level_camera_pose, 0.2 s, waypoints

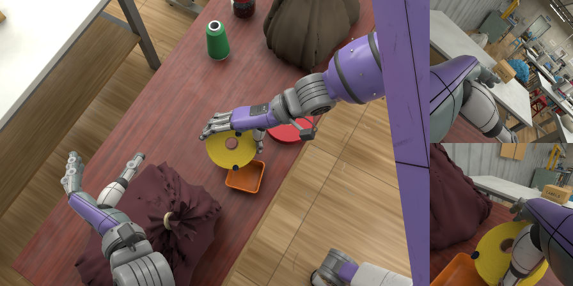R -44 861 313, -34 87 -36, -93 -28 22, 96, tips -2 -6 121, 21 130 107, 3 123 118, -18 120 113. L -251 616 214, 7 25 97, 100 -8 -6, 96, tips 15 12 123, 21 -106 124, 4 -106 125, -13 -107 122. Camera 941, -10 93 36, 99 11 0
R489715328466587464407472522096t500500500i500500500m500500500r500500500 L437654303507525597600492494096t500500500i500500500m500500500r500500500

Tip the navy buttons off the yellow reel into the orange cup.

R489715328464588468407470521096t497528503i500500501m501483505r501480506
